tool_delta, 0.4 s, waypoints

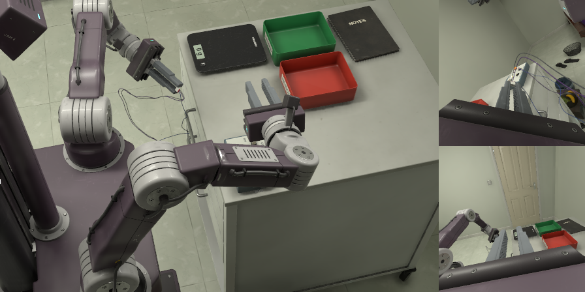R 73 1013 912, -22 24 94, 97 0 23, 23. L -126 1317 1191, 72 17 -67, -51 79 -35, 10. Camera 2083, 0 80 60, 100 1 0

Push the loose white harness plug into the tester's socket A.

R497499501500501500500 L523483522499509533490
